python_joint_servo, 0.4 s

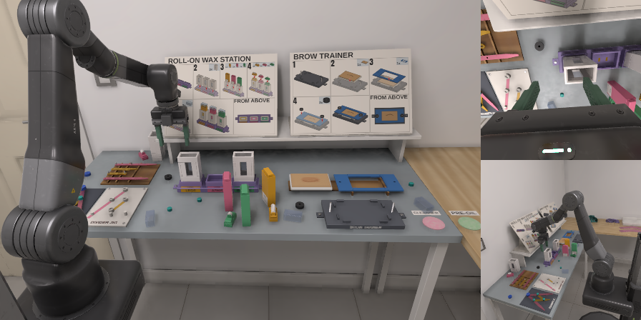R joints 9 34 80 0 65 -9, 554 -144 1033, 1 0 -100, 0 -100 0, 78. Torso joints 485. Base. Camera -442 -462 1504, 87 8 -48, 7 -100 -5
arm.servo_j([0.156, 0.593, 1.397, 0.001, 1.143, -0.154])
arm.gripper.move(0.078)
torso.move(0.485)
base.move(0.000, 0.000, 0.000)

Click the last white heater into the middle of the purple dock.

arm.servo_j([-0.028, 0.602, 1.360, 0.000, 1.176, 0.008])
